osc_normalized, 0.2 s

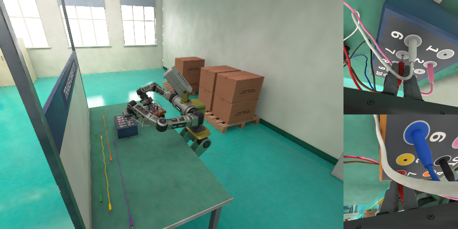R 280 -186 154, -41 49 -77, -77 -64 0, 10. L 527 -128 143, 10 -55 -83, 98 18 0, 11. Base. Camera 734 1214 858, -37 -81 -46, -91 41 2

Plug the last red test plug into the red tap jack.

[0.000, 0.000, 0.000, 0.000, 0.000, 0.000, 0.99, 0.004, -0.004, -0.013, 0.000, 0.000, 0.000, 1.00, 0.000, 0.000, 0.000]
